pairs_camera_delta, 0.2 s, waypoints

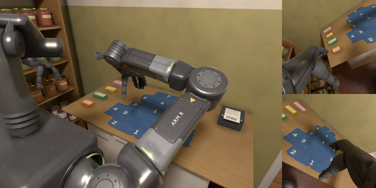R -45 -13 725, -1 87 49, 49 -42 76, 96, tips 15 -12 123, 21 106 124, 4 106 125, -13 107 122, -28 104 102. L -476 -65 838, 9 90 42, -46 41 -79, 96, tips 15 12 123, 21 -106 124, 4 -106 125, -13 -107 122, -28 -104 102. Base. Camera 1469, 1 -87 -49

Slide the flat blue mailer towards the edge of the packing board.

R: position x=-1 y=+0 z=-1 rotation rx=+0.1 ry=-0.1 rz=+0.1 | L: position x=+13 y=+8 z=+23 rotation rx=-0.5 ry=+0.0 rz=-0.8 | base forward=+0 left=+0 turn_left=+0.0
